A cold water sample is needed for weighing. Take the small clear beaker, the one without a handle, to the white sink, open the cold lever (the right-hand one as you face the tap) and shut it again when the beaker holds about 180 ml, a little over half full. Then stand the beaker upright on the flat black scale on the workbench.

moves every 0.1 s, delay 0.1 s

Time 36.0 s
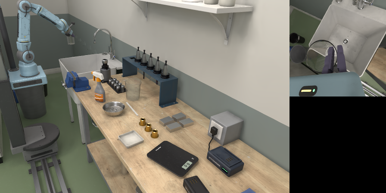C527 R326633823528567568593500462009e255554746

R515546516500503500500
R515546516500503500500
R514546516500503501500
R515546517500503500500
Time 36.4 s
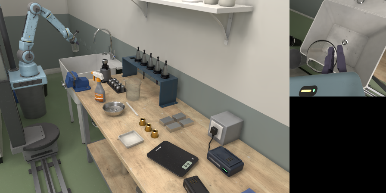C527 R333653830531568567591500458009e269560762

R515545517500503500500
R515546517500503500500
R515546517501503500500
R515546517501503500500
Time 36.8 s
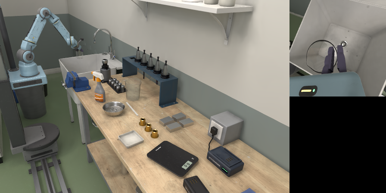C527 R340674837534568565588500453009e279571780

R516545517500503500500
R517545517500503500500
R518545516501503500500
R518545516501504500500
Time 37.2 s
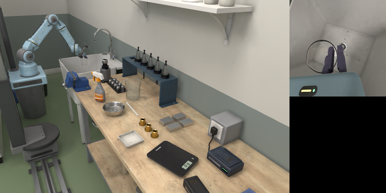C527 R348694844538568563586500449009e288588796

R518544517500504500500
R519543517500504500500
R521543516501504500500
R522543515501504500500
